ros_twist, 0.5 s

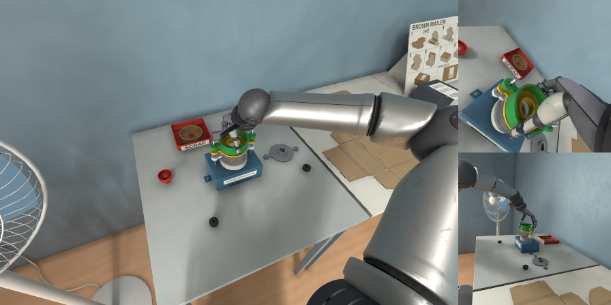R 531 -207 148, 0 -1 -100, 100 -2 0, 81, tips 12 -11 103, 18 84 105, 3 84 106, -11 82 103. Base. Head -22 48. Camera 124 -32 580, 62 -26 -74, -38 -92 0

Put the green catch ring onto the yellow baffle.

twist: {linear: {x: -0.001, y: 0.002, z: -0.003}, angular: {x: 0.00, y: 0.00, z: 0.00}}
gripper: {position: 0.068}
thumb: {thumb_x: -0.001, thumb_y: -0.039, thumb_z: -0.007}
index: {index_x: 0.000, index_y: 0.023, index_z: -0.004}
middle: {middle_x: 0.000, middle_y: 0.013, middle_z: -0.001}
ring: {ring_x: -0.001, ring_y: 0.009, ring_z: -0.001}
cmd_vel: {linear: {x: 0.000, y: 0.000}, angular: {z: 0.000}}
head: {pan: 0.00, tilt: 0.00}
